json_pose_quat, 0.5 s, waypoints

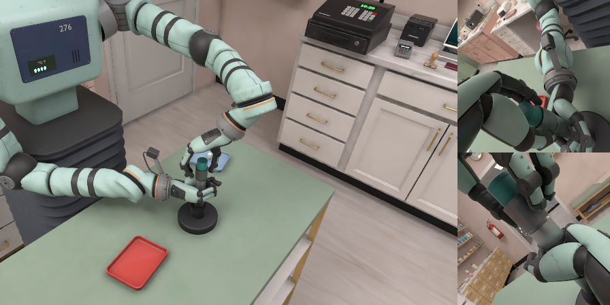R 547 86 103, 34 94 0, 94 -34 -1, 0, tips 19 52 93, 17 35 59, 4 33 58. L 532 36 163, 0 0 -100, 57 82 0, 34, tips 13 -16 104, 20 -62 105, 5 -63 105. Base. Camera 887 -429 664, -42 68 -61, 80 59 10
{"right": {"position": [0.547, 0.086, 0.103], "rotation": [0.407, -0.580, -0.403, -0.579], "gripper": 0.000, "thumb": [0.019, 0.052, 0.093], "index": [0.017, 0.035, 0.059], "middle": [0.004, 0.033, 0.058]}, "left": {"position": [0.532, 0.036, 0.163], "rotation": [0.000, 0.298, 0.955, -0.001], "gripper": 0.034, "thumb": [0.013, -0.016, 0.104], "index": [0.020, -0.062, 0.105], "middle": [0.005, -0.063, 0.105]}, "base": [0.000, 0.000, 0.000]}

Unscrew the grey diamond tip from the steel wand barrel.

{"right": {"rotation": [0.407, -0.579, -0.405, -0.578], "thumb": [0.020, 0.061, 0.086], "index": [0.017, 0.035, 0.050], "middle": [0.004, 0.037, 0.054]}, "left": {"position": [0.532, 0.035, 0.163], "rotation": [-0.001, 0.295, 0.955, 0.000], "gripper": 0.026, "thumb": [0.013, -0.021, 0.104], "index": [0.020, -0.058, 0.105], "middle": [0.005, -0.058, 0.105]}}
